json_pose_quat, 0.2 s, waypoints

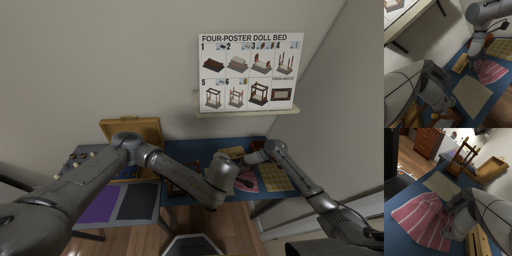R 490 -360 41, 0 0 -100, 4 100 0, 49, tips 13 18 134, 25 83 135, 7 83 135, -11 43 71. L 398 -154 233, 0 0 -100, -95 31 0, 32, tips 15 -26 134, 26 -75 135, 7 -75 136, -11 -43 72. Base. Head -4 45. Camera 137 -8 784, 70 -5 -71, -7 -100 0
{"right": {"position": [0.490, -0.360, 0.041], "rotation": [0.001, 0.019, 1.000, 0.002], "gripper": 0.049, "thumb": [0.013, 0.018, 0.134], "index": [0.025, 0.083, 0.135], "middle": [0.007, 0.083, 0.135], "ring": [-0.011, 0.043, 0.071]}, "left": {"position": [0.398, -0.154, 0.233], "rotation": [0.000, -0.585, 0.811, 0.001], "gripper": 0.032, "thumb": [0.015, -0.026, 0.134], "index": [0.026, -0.075, 0.135], "middle": [0.007, -0.075, 0.136], "ring": [-0.011, -0.043, 0.072]}, "base": [0.000, 0.000, 0.000], "head": [-0.069, 0.785]}

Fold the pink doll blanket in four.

{"right": {"position": [0.488, -0.363, 0.064], "rotation": [0.000, 0.046, 0.999, 0.002], "gripper": 0.048, "index": [0.025, 0.082, 0.135], "middle": [0.006, 0.083, 0.136], "ring": [-0.011, 0.044, 0.071]}, "left": {"rotation": [0.001, -0.589, 0.808, 0.002], "gripper": 0.033, "index": [0.025, -0.075, 0.136], "middle": [0.006, -0.075, 0.135], "ring": [-0.011, -0.043, 0.071]}}
